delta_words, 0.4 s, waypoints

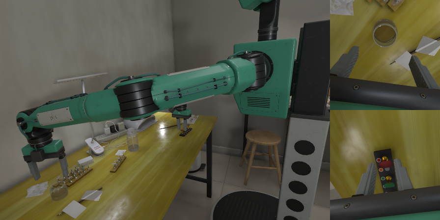R 76 435 1031, 0 100 -1, -85 1 53, 31. L -434 371 542, 1 100 -1, 100 -1 9, 88. Base. Camera 1234, -2 29 96, 100 7 0

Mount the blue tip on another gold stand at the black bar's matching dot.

R right 16 up 23 away 42 tipaway 0 L right 0 tipleft 1 B499499500
